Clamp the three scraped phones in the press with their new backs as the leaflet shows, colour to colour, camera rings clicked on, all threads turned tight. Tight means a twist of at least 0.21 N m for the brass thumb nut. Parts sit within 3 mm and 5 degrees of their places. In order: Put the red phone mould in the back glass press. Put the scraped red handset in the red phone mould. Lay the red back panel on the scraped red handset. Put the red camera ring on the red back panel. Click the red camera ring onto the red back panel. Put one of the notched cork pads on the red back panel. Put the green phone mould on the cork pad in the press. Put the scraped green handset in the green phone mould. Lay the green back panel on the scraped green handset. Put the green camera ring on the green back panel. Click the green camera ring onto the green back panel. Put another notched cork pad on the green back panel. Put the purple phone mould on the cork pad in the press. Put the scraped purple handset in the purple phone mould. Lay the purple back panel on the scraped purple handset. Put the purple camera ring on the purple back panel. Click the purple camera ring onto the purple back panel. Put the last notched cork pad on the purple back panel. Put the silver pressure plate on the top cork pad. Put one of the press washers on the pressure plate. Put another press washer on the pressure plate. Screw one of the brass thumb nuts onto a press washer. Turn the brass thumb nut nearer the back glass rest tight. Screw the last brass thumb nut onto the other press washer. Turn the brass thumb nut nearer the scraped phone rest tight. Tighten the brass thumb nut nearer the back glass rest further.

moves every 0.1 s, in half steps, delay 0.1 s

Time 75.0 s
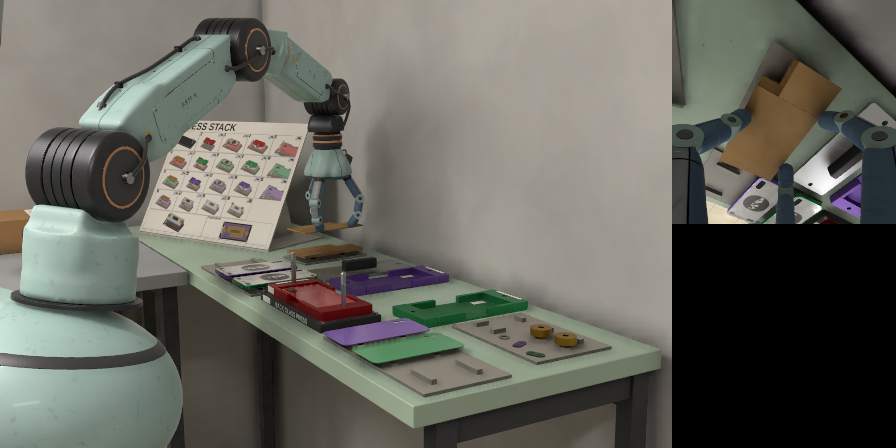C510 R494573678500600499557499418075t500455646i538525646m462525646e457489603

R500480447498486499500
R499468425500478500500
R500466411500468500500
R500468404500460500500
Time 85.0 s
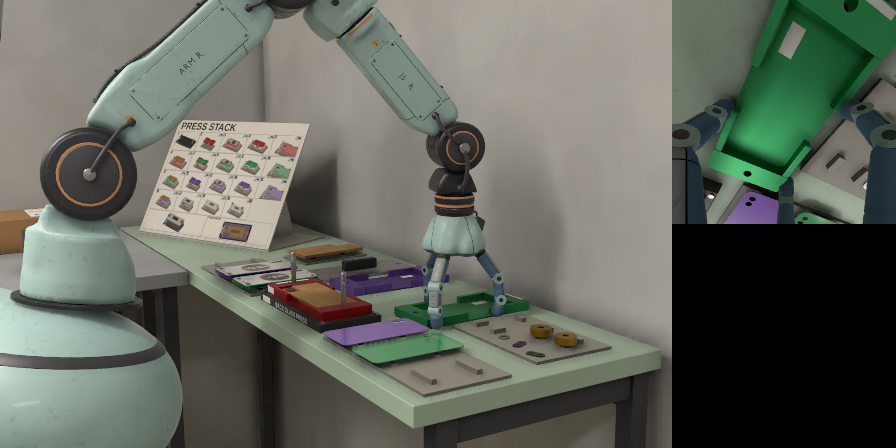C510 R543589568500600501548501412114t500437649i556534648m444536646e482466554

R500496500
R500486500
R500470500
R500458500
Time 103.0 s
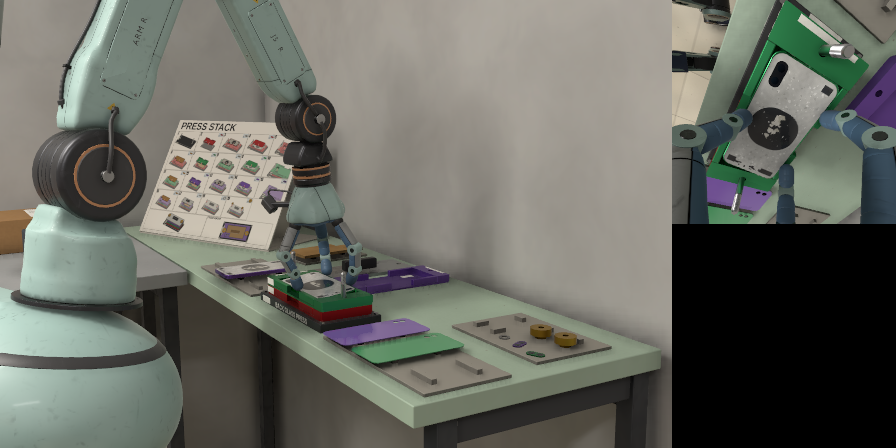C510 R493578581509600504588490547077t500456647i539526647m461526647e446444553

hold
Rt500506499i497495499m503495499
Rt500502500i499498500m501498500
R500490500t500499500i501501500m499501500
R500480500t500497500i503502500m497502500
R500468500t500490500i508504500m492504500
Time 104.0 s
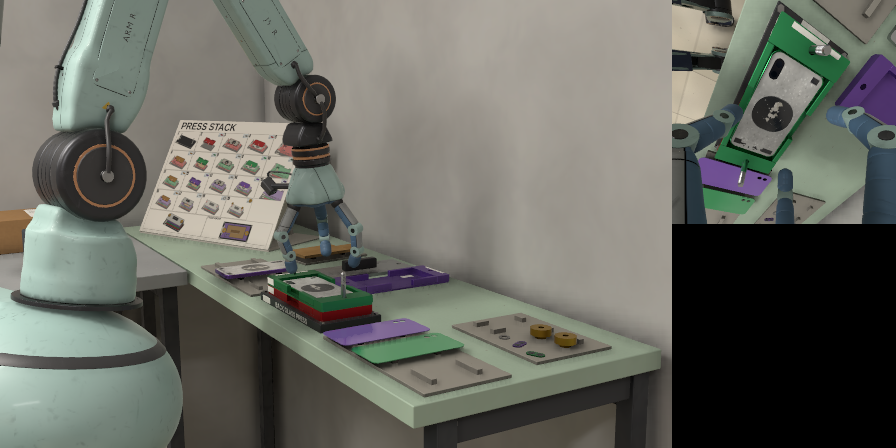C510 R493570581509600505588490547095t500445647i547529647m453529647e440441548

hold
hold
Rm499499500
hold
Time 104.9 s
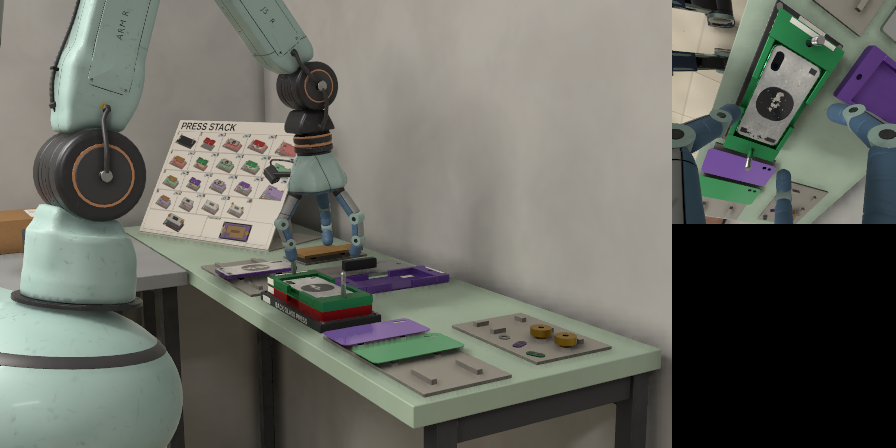C510 R494566579508600504590491542096t500444646i548528647m452528647e438440546

R538500424502550505500
R540500425501554504500
R539500427501556504500
R536500428501556504500
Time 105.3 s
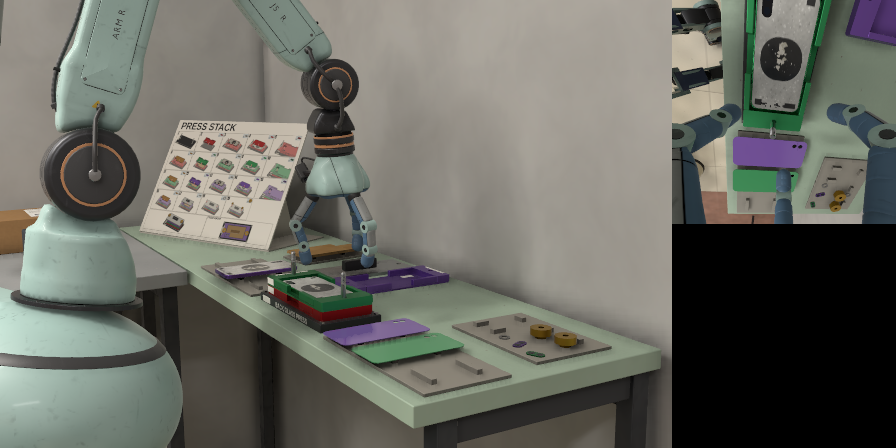C510 R502565563506600503600494507096t500444646i548528647m452527647e440440545

R536500430501556504500
R535500432501556504500
R535504432499556504500
R535508432499554504500
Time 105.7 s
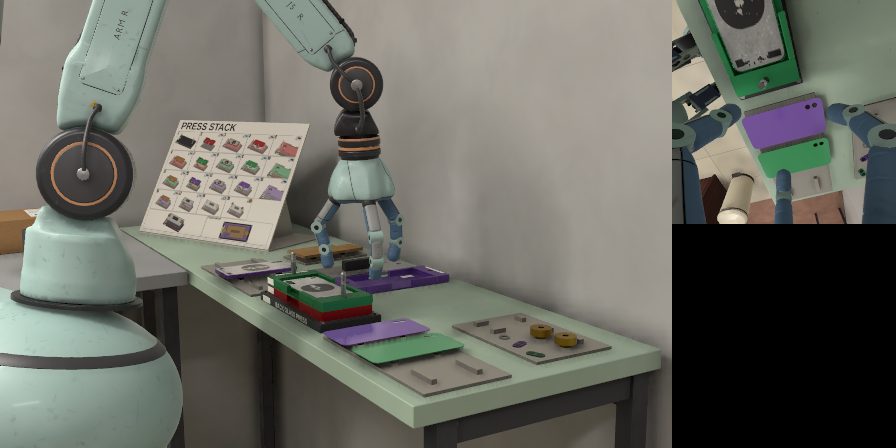C510 R510565548503600503594498465096t500444646i548528647m452527647e446441543

R535518432499554504500
R536528430499556502500
R535544432497554501500
R534554436497552503500
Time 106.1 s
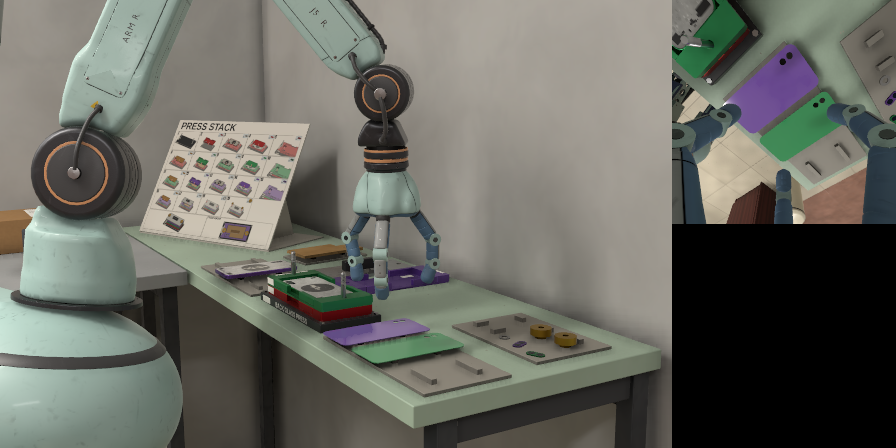C510 R518569533501600502571500430096t500444646i548528647m452527647e456444540

R526552450499536502500
R519542464498520499500
R509524482498510499500
R503510492
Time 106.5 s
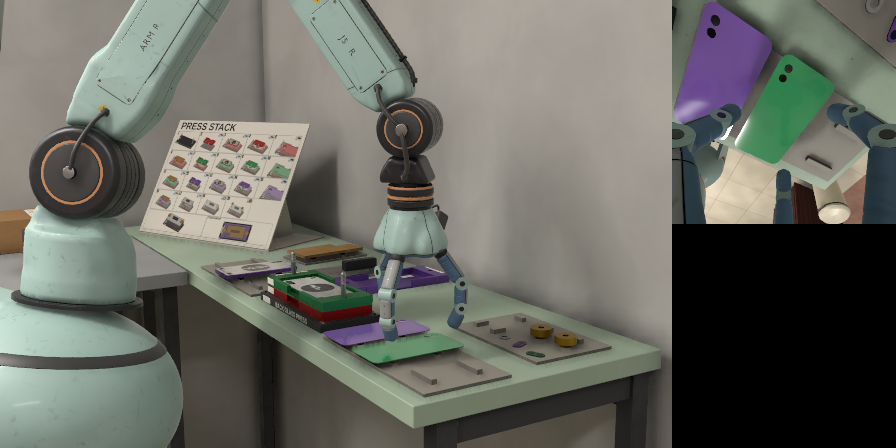C510 R523580521500600501549501413096t500444646i548528647m452527647e469451535

R501504498
hold
hold
hold
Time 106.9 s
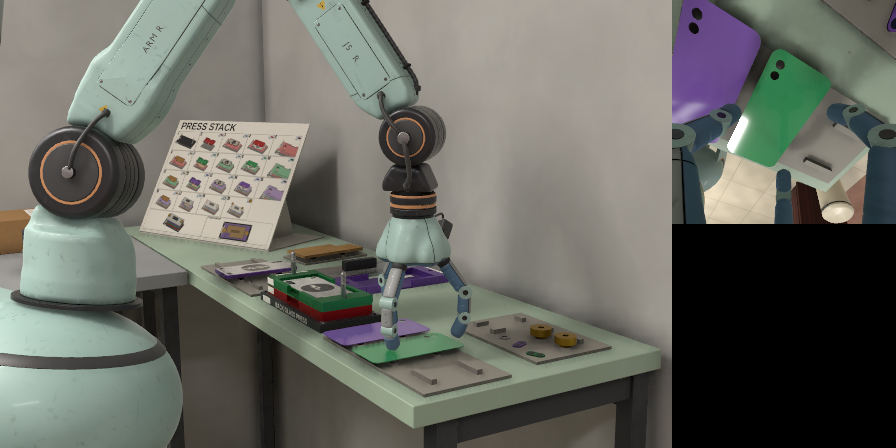C510 R524581520500600500547500412096t500444646i548528647m452527647e470452535

R500510500
R500520500
R501522503
R499518502
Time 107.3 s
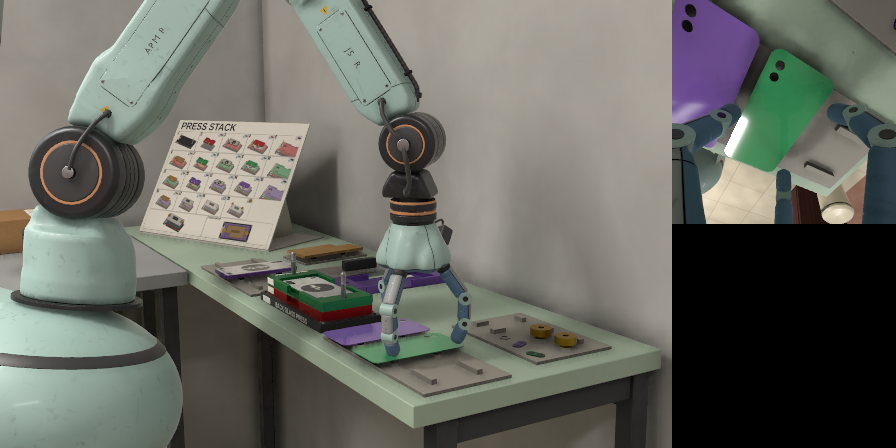C510 R524583520500600500547500412096t500444646i548528647m452527647e472453535

R499512502
R500504500
hold
hold
hold
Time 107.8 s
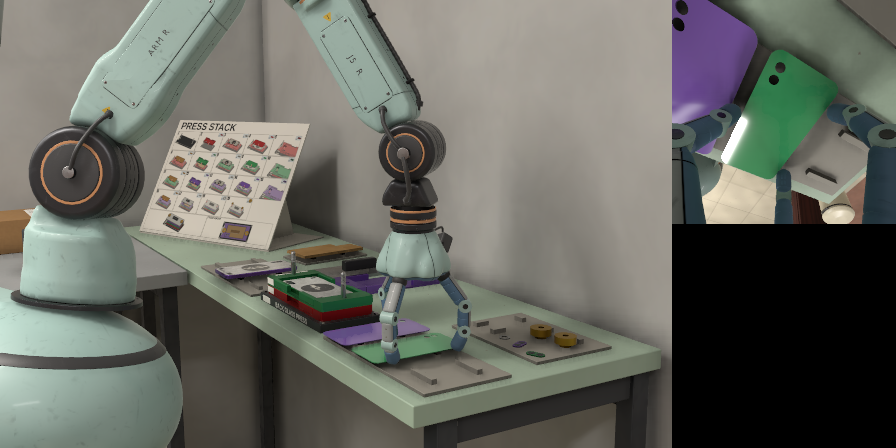C510 R524586520500600500547500412096t500444646i548528647m452527647e473454535

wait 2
Rt500511500i493496500m508496500
hold
Rt500510500i493496500m507496500
Rt500509500i493496500m507496500
Rt500509499i493496499m507496499
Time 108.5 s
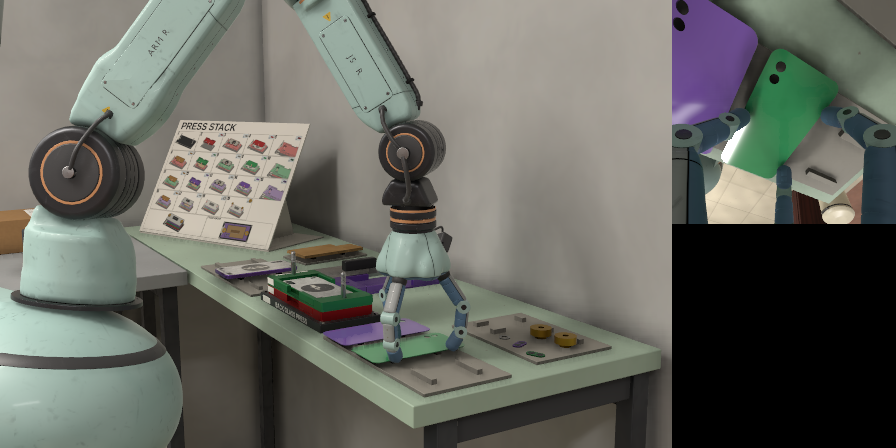C510 R524586520500600500547500412080t500454647i542525647m458524647e473454535

Rt500511498i493495499m506495499
Rt500512498i496495499
Ri498495500m502495500
Ri499495500
Ri500495500m501495500
hold
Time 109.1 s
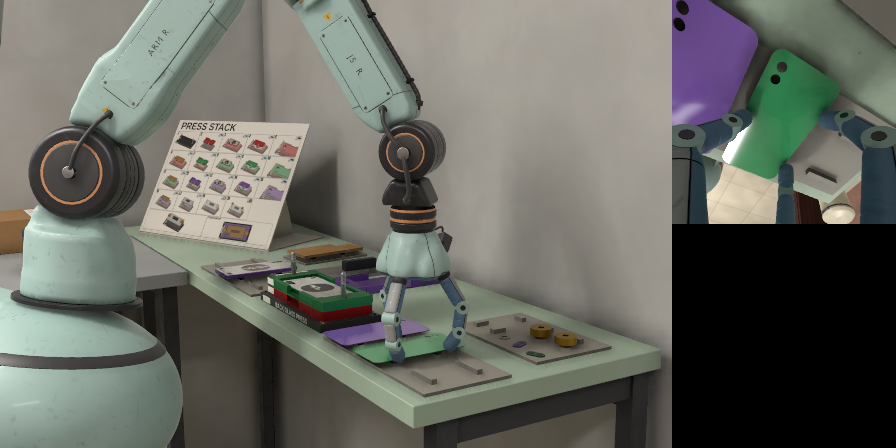C510 R524586520500600500547500412076t500456647i539525647m461526647e473454535

hold
R500492500
R500482500
R500470500
R500460500
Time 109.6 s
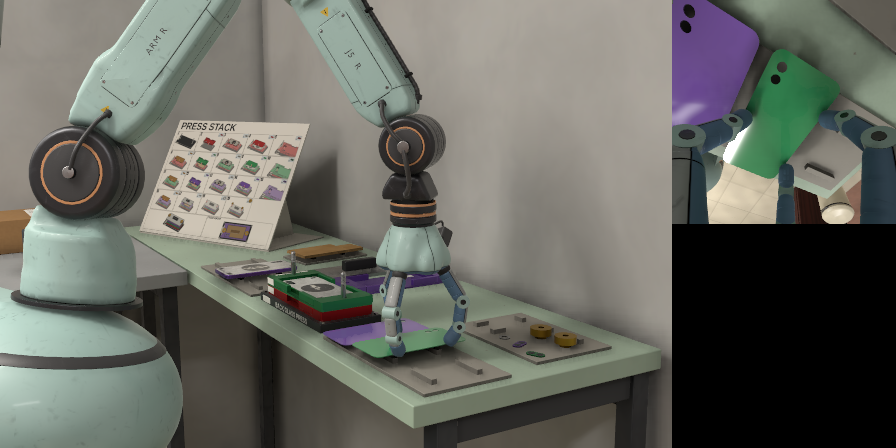C510 R524584520500600500547500412076t500456647i539525647m461526647e472453535

R500458500
R500464500
R500478500
hold
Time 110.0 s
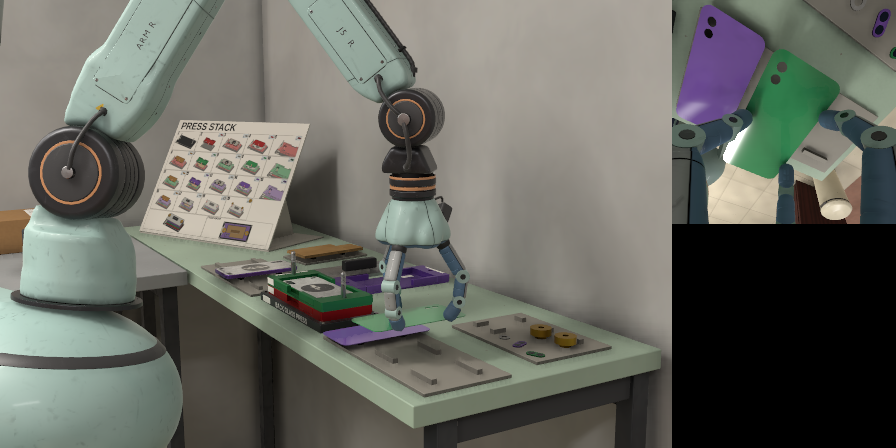C510 R524576521500600500547500412076t500456647i539525647m461526647e466449535

hold
R500500500
R499496504500498500500
R491482518500492500500
R481468536500484500500
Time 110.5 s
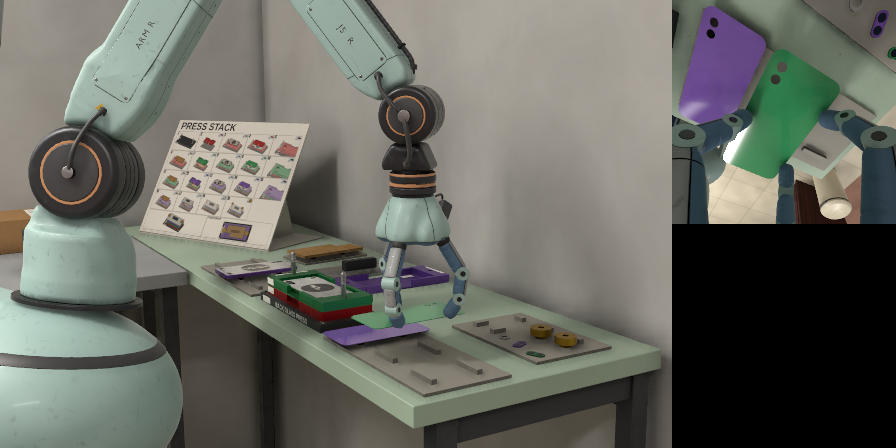C510 R524575521500600500548500412076t500456647i539525647m461526647e465449536

R472460554501468498500
R466458564501454498500
R466466566501448498500
R466474566501448498500
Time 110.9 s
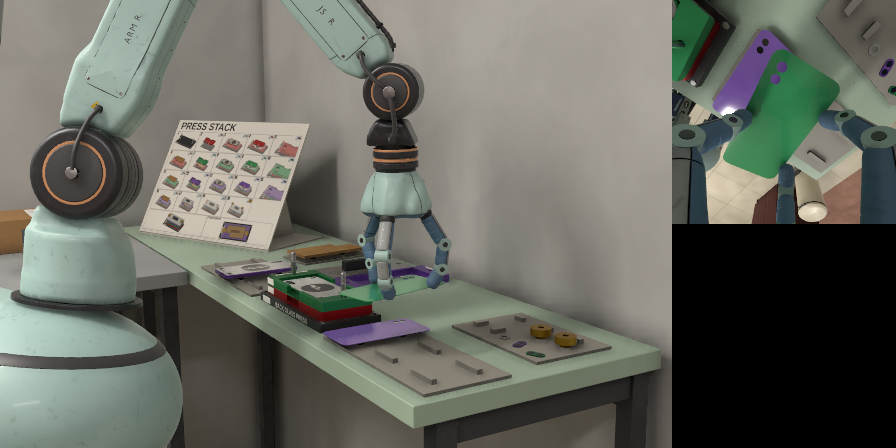C510 R518567531501600500566499425076t500456647i539525647m461526647e455444540

R469484563501448498500
R470490561501448498500
R468496561501448498500
R468500561501448498500
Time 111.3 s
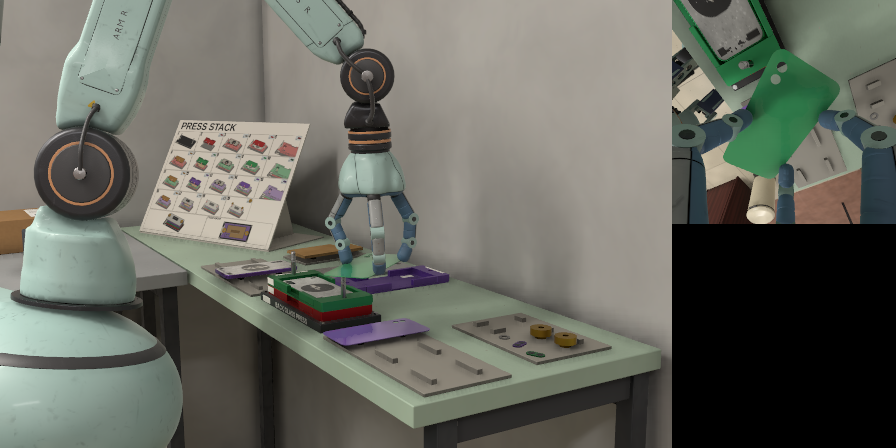C510 R511562545503600501590498457076t500456647i539525647m461526647e445441543

R470500561501448498500
R470500561499448497500
R467500563499448497500
R466500566501448498500
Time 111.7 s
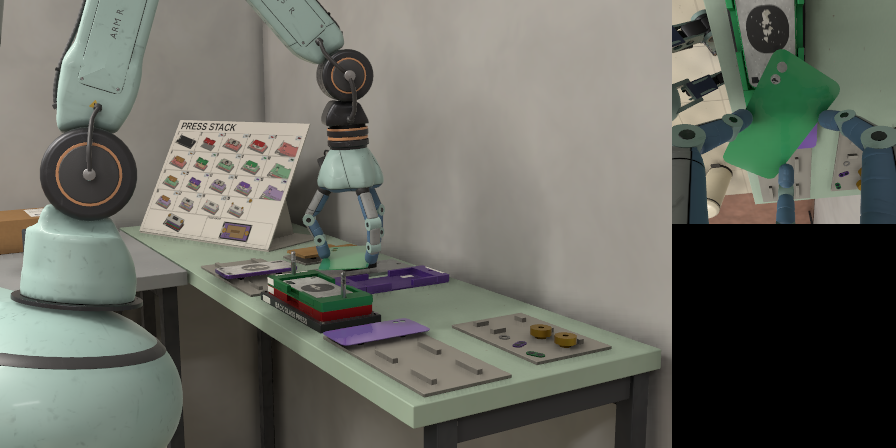C510 R504562559505600501600495496076t500456647i539525647m461526647e440440544

R464500570501450498500
R465500568499454497500
R470506559499462497500
R478516543501472498500
